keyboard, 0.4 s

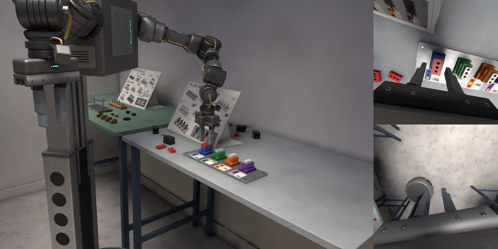R -268 161 622, 0 100 1, -58 0 -81, 28. L 96 432 1348, 0 100 1, 63 0 -77, 46. Base. Camera 503, 1 26 97, 100 -2 0

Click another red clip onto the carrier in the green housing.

L> a93 r13 w35
